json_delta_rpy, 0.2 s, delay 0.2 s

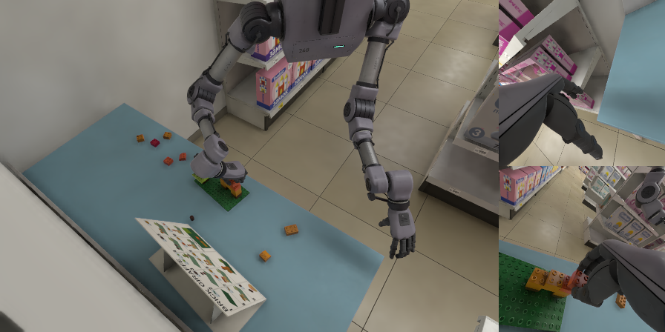R 301 -359 123, -1 2 -100, -41 91 2, 26, tips 15 26 124, 22 67 125, 5 67 125, -12 43 56, -28 40 50. L 621 139 103, 0 0 -100, -100 0 0, 96, tips 15 12 123, 26 -105 124, 5 -106 125, -16 -106 122, -40 -102 103. Base. Camera 1016 -359 1121, -61 5 -79, 14 99 -4

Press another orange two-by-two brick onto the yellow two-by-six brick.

{"right": {"position": {"x": -15.9, "y": -10.2, "z": -6.7}, "rotation": {"roll": -0.2, "pitch": -0.3, "yaw": 3.5}, "grip": 0.11}}
